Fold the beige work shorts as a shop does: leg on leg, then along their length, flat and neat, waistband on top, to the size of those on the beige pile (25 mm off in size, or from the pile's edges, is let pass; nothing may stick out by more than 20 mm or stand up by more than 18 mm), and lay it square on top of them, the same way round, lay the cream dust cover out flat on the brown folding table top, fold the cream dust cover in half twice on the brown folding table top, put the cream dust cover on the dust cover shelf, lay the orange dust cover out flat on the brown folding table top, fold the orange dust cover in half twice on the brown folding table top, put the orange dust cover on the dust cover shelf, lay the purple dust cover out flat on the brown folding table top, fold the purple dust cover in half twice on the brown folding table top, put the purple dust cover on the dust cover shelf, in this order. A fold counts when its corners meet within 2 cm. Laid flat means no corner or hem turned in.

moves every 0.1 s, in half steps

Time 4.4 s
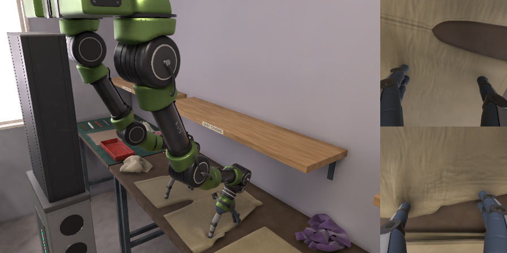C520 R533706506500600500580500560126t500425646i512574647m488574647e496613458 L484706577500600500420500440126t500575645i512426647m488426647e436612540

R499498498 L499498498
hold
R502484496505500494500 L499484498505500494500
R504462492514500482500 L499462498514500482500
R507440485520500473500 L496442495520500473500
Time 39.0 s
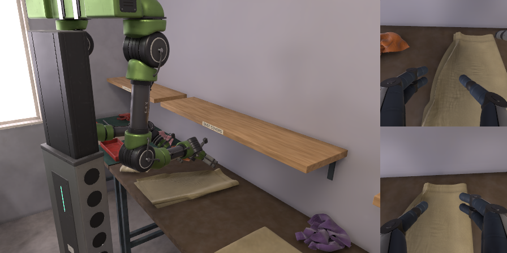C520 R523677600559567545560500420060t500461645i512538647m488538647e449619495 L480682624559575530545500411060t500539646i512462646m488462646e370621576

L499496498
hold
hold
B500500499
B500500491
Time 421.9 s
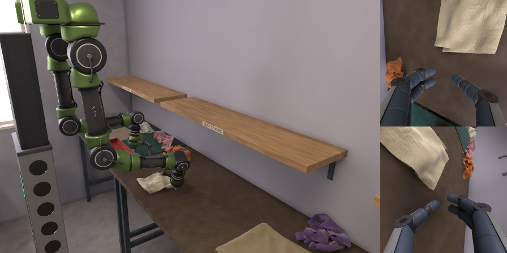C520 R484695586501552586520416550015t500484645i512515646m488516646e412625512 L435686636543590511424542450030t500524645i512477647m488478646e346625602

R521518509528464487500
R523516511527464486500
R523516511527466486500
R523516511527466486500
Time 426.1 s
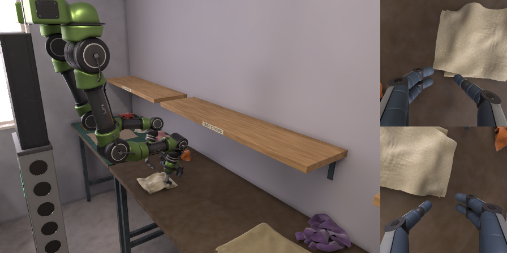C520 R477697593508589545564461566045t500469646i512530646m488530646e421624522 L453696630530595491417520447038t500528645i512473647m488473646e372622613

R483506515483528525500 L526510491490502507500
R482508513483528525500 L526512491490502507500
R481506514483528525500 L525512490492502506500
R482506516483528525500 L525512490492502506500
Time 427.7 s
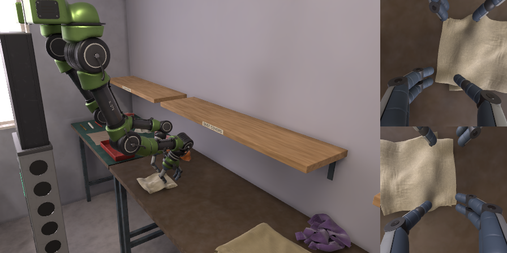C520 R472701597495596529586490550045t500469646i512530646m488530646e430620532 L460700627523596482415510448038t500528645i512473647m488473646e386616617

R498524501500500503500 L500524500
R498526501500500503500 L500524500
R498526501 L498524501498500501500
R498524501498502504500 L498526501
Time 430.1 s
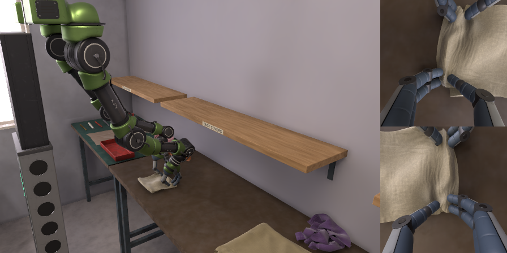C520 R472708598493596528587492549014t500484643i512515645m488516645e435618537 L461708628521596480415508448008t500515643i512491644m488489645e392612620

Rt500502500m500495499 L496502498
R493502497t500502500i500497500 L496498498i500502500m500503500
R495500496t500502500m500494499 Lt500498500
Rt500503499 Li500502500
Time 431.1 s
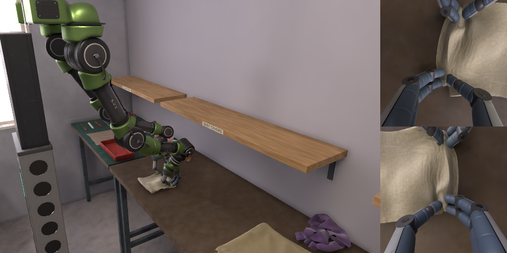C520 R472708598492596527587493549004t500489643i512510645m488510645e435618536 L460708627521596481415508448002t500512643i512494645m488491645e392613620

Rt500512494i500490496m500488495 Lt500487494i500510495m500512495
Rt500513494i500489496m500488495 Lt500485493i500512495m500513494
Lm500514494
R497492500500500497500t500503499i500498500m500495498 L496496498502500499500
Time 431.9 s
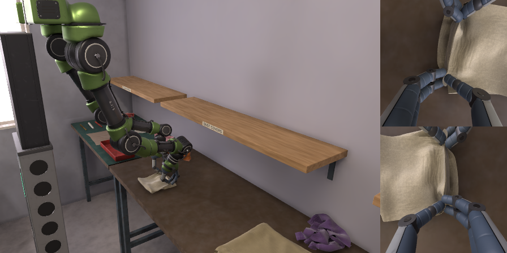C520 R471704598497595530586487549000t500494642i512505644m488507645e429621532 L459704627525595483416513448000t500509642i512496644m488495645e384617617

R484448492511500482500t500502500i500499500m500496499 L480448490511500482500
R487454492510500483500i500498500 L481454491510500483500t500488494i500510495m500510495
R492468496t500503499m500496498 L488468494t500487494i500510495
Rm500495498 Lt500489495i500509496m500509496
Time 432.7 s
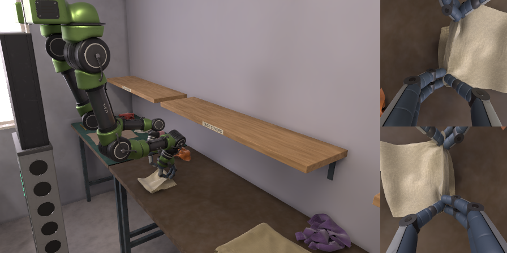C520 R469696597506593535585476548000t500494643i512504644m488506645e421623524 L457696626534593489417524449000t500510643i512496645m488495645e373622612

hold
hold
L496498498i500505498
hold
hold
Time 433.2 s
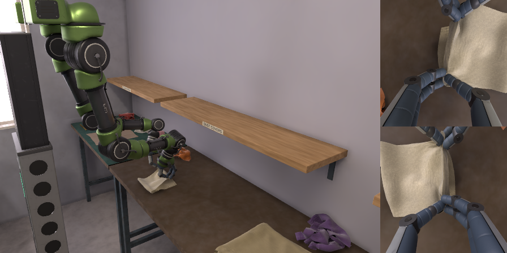C520 R469696597506593535585476548000t500494643i512504644m488506645e421623524 L456696625534593489417524449000t500510643i512496645m488495645e372622612

hold
R497514500490500507500 L500502497493500497500
R498526501479500512500 L499504496489502495500
R500538503471500518500 L501506494483504493500
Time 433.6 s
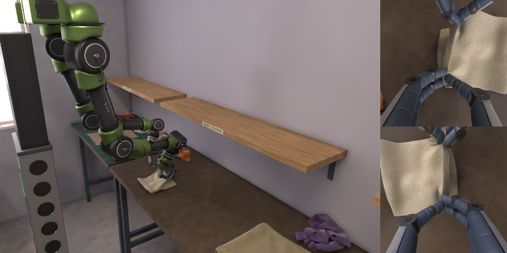C520 R469698597503596529585482549000t500494643i512504644m488506645e423623527 L457696625535592485417523449000t500510644i512496645m488495645e372622612

R501542504468502521500 L499508496483504493500
R500542503466502522500 L501508494480504492500
R498540501467502519500t500505498i500497499m500493497 L498508494481504494500
R497528500476500515500t500507497i500495498m500492497 L499506496486504495500
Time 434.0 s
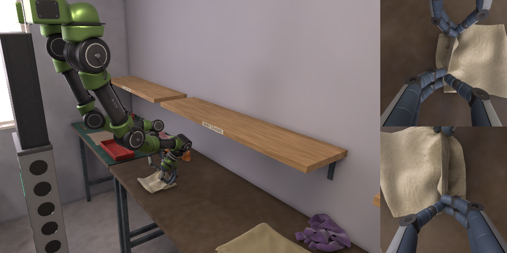C520 R469706597492599512587501550000t500494642i512503644m488506645e434617538 L457698624538589475417521448000t500510644i512496645m488495645e373621614

R499514498486500508500t500509496i500494498m500490496 L498502497492502496500
R498504497t500508496i500495498m500491496
Rt500503499i500499500m500494498
L499498498
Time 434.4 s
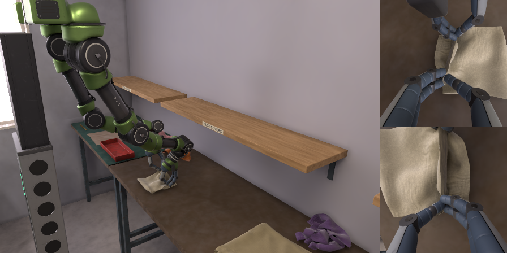C520 R469707597489599508587505550000t500494643i512503644m488506646e437615543 L457698624539588473417521448000t500510644i512496645m488495645e373621614

hold
Rt500504499
Rt500499500i500503501m500499499
Rt500487502i500516502m500512501
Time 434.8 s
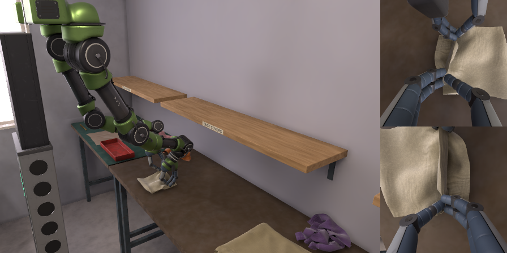C520 R469707597489599508587505550000t500493643i512504645m488507646e437615543 L457698624539588473417521448000t500510644i512496645m488495645e374621614

Rt500481502i500522502m500524501
Rt500475502i500526502m500524501
Rm500517500
hold
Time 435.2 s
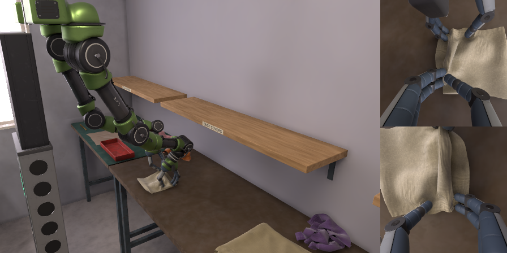C520 R469707597490599508587505550045t500468645i512530647m488530647e437615543 L457698624539588473417521448000t500510644i512496645m488495645e373621614

hold
hold
Rm500501500
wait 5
R500496500
R501494502
R504490502
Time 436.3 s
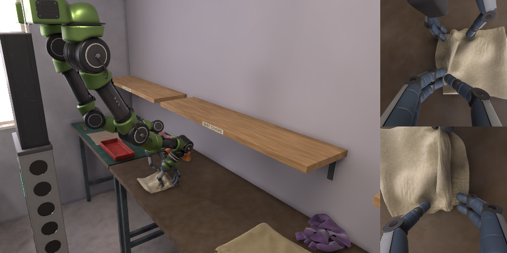C520 R469707597489599508587505550050t500466645i512532647m488533647e438614543 L457698624539588473417521448000t500510644i512496645m488495645e373621614

R504490502
R503490500
hold
hold
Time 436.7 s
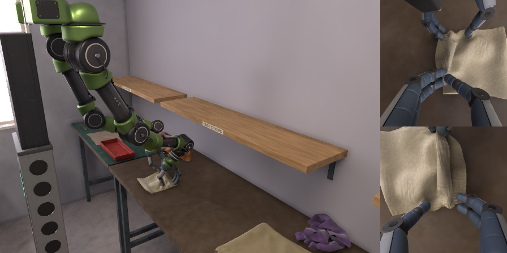C520 R470705597490599508587505550050t500466645i512532647m488533647e438614543 L457698624539588473417521448000t500510644i512496645m488495645e373621614

hold
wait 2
R495502516495500496500t500502500i500499500m500498500
R492506530491500491500t500503499i500497499m500497499
R492514530t500501500i500499500m500499500
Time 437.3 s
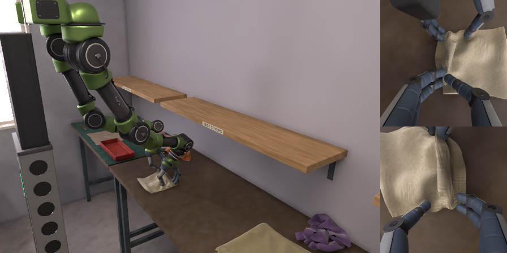C520 R469706599491599506587505550047t500468645i512531647m488531647e438613546 L457698624539588473417521448000t500510644i512496645m488495645e373621614

R496520518
R497518507
hold
Rt500501500
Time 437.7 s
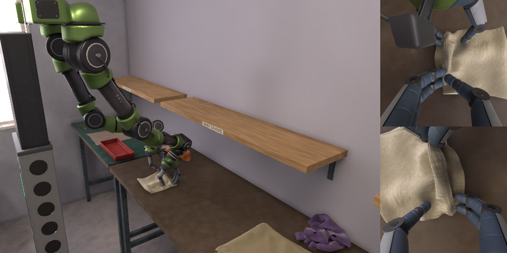C520 R469708602494600504587503549046t500467645i512530647m488530646e440611549 L457698624539588473417521448000t500510644i512496645m488495645e374621614

Ri500501500m500501501
hold
hold
Rt500508500i500492500m500493501
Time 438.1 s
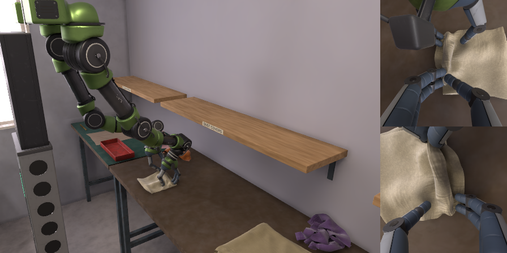C520 R469708602494600504587503549046t500467645i512530646m488530646e440611549 L457698624539588473417521448000t500510644i512496645m488495645e374621614

Rt500512500i500489500m500489501
Rt500512500i500489500m500489501
Rt500512500i500488500m500502500
Rt500502500i500499500m500498500
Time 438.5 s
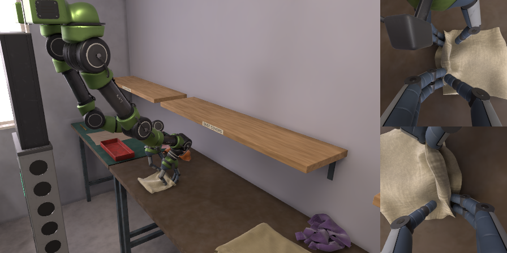C520 R470708602494600505587503549025t500480646i512518646m488525647e440611550 L457698624539588473417521448000t500510644i512496645m488495645e374621614

Rt500504498i500497499m500493499
Rt500507497i500496498m500489499
Ri500495498
Ri500496499m500492499
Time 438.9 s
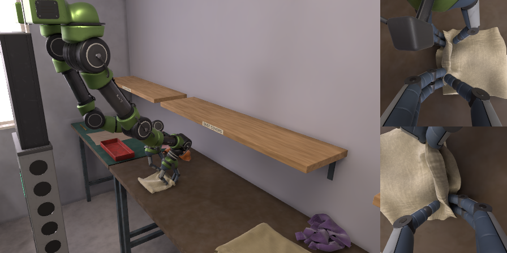C520 R469708602494600505587503549015t500486643i512515645m488520646e440611550 L457698624539588473417521448000t500510644i512496645m488495645e374621614

Rm500494499
Rt500502500i500498500
Ri500498500m500496500
hold
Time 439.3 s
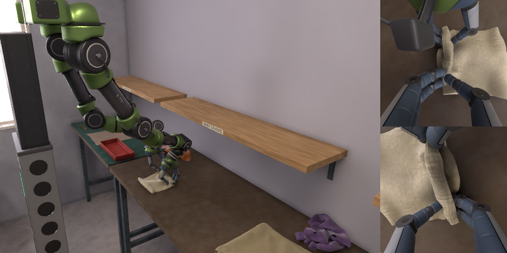C520 R469708602494600505587503549008t500489643i512512645m488516645e440611550 L457698624539588473417521448000t500510644i512496645m488495645e373621614

Rt500501500i500498500m500496500
R495500494i500498500
R495498494
Rt500502500i500498500m500497500
hold
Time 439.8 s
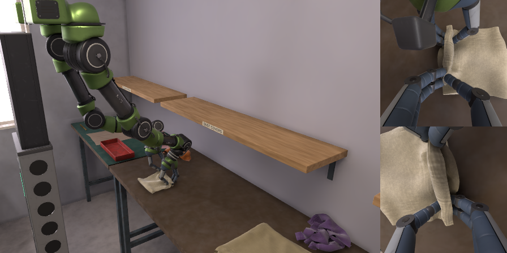C520 R469708602493600504587504549005t500490643i512510645m488513645e440611549 L457698624539588473417521448000t500510644i512496645m488495645e373621614

Rt500502500i500498500m500498500
Rt500502500i500498500m500498500
R497498500m500497500
Rt500502500i500497500
Ri500497499
R499498498t500503499m500497499
Rt500502500m500498500
Rt500503499i500497499m500497499 Li500504498
Rt500508496i500493497m500493497 Lt500496499m500503499
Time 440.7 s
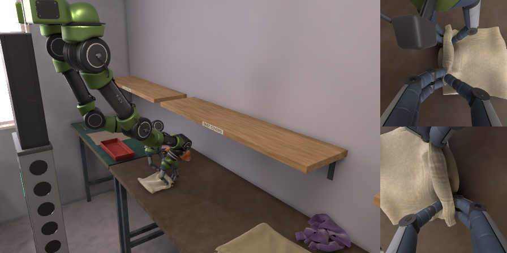C520 R469708601493600504587504549000t500492644i512508645m488510645e440611549 L457698624539588473417521448000t500510644i512496645m488495645e373621614

Rt500510495i500491497m500492497 Li500503499
Rm500492497
R498496497502500499500 L497496500
R498488494509500499500 L496492501502500499500
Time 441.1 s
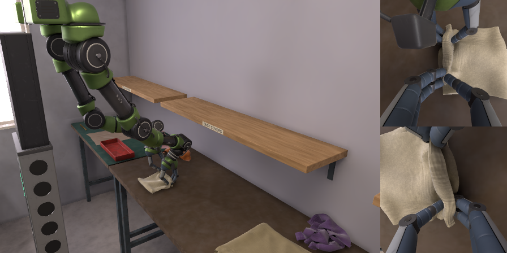C520 R469708601493600504587504549000t500493643i512508646m488508644e440611549 L457698624539588473417521448000t500510644i512496646m488495645e373621614

R497480490516500498500i500491496 L494486502502500496500
R496474488522500499500 L494482502504500495500
R494468485524500495500 L493480500505500494500t500497499
R490462483528498487500 L488478497509500491500
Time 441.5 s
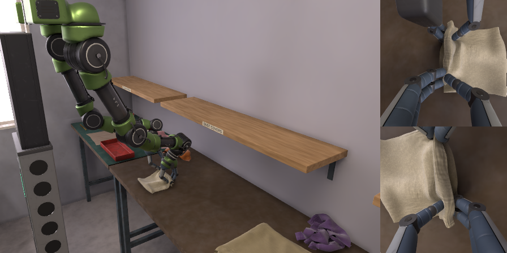C520 R469705600494599514587498549000t500494643i512508646m488508644e434616541 L456696624541587474418523448000t500510644i512496646m488495645e371622613

R486454481532496479500 L484474495512500489500
R482450479534496475500 L480472492515498487500
R479448478536496471500 L480470492517498485500
R479448478536496471500 L479472491515498484500
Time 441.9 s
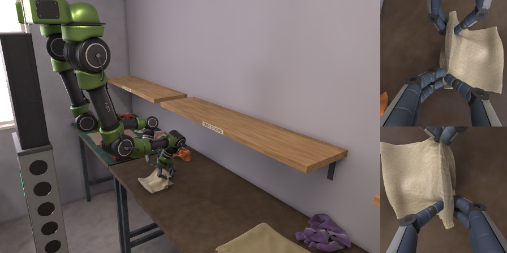C520 R467697598505595531585479549000t500494643i512508646m488508644e422623526 L454692624547586481420532450000t500510644i512496645m488495645e363624610

R481452481533498474500 L481474491515498487500
R489466488 L488482494510498490500
hold
R498492497505500496500 L497496500
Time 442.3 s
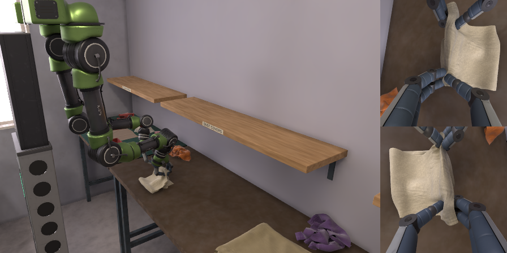C520 R465691596515589544581464546000t500494643i512508646m488508644e413625516 L452688623552584486422540452000t500510644i512496645m488495645e357625607

hold
hold
hold
hold
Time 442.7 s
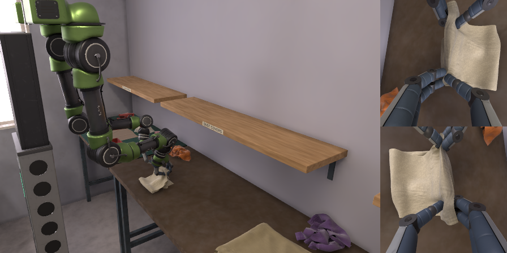C520 R465691596516588544581463546000t500494643i512508646m488508644e413625516 L452688623552584487422540452000t500510644i512496645m488495645e357625607

hold
hold
R498500497
hold
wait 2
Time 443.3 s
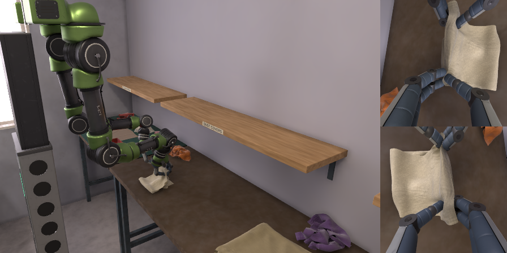C520 R465691596516588544581463546000t500494643i512508646m488508644e412625515 L452688623552584487422540452000t500510644i512496645m488495645e357625607

R489482491505496494500 L489482491505498494500
R478466484511494487500 L475464483511498487500
R469454478514492482500 L466450477515496484500
R465448476515492479500 L461442474516496481500
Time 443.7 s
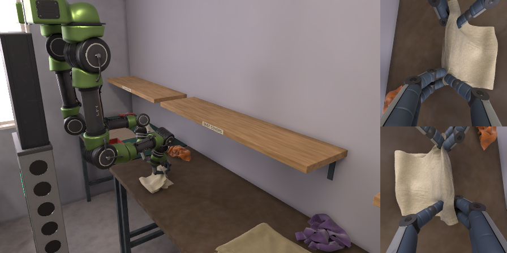C520 R462687594519586548578457546000t500494643i512508646m488508644e408625511 L450685621556582491425546453000t500510644i512497645m488495645e350625604

R462446475515492479500 L463442473518494480500t500495498i500504499m500504499
R462448475515492479500 L464442474518494480500t500493497i500505498m500505498
R464448477515494477500 L461444474518496480500t500492496i500506497m500506497
R464450474515496477500 L458444473516498478500t500493497i500505498m500505498
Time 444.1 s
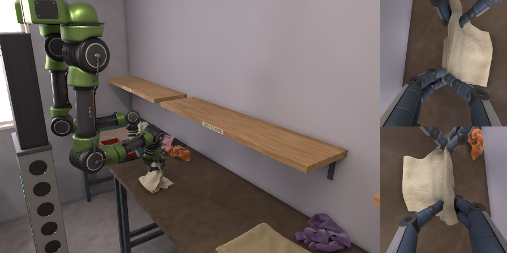C520 R457679591526579555570445545000t500494643i512508646m488508644e400625501 L444675617565576500432558455000t500510644i512497645m488496645e337625600

R461450474515498477500 L456444473517498475500t500495498i500504498m500504498
R460448472517500475500 L453444470517498475500t500493497i500505498m500505498
R460448472517500475500 L453444470517498475500t500495498i500504498m500504498
R460448472517500475500 L452444468517500475500t500493497i500505498m500505498
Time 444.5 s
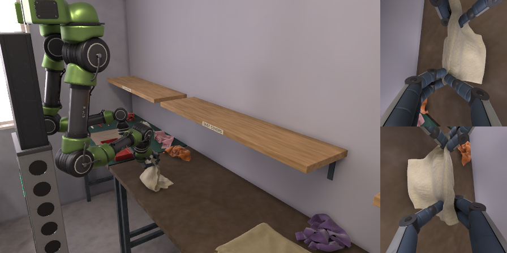C520 R451671587536570562562433541000t500494643i512508646m488508644e393622489 L437667613574567507440570461000t500510644i512497645m488496645e323622597

R460450472517500475500 L453444470517500475500t500492496i500506497m500506497
R460450472517500475500 L453444470517500475500t500493497i500505498m500505498
R460450472518500474500 L454448471517498475500t500495498i500504498m500504498
R458452473519500472500 L454450471518498474500t500493497i500505498m500505498
